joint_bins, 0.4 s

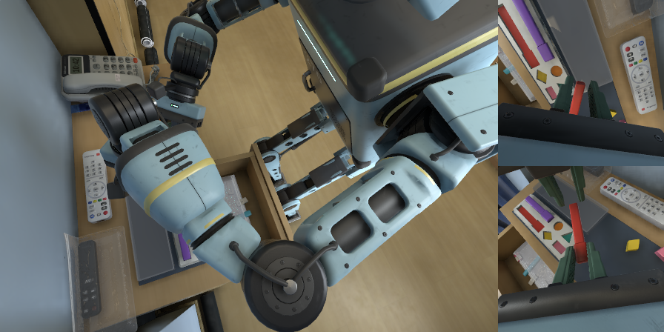R joints 80 26 -60 120 -139 71 23, 494 23 198, 43 59 -69, 81 -59 0, 20. L joints 113 23 -79 93 -106 101 121, 551 104 210, 9 11 -99, 81 -59 1, 25. Torso joints 325. Base. Camera 478 340 721, -26 -39 -88, -94 32 14

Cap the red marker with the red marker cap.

128 128 128 128 128 128 128 0 134 156 121 176 112 124 86 57 128 128 128 128
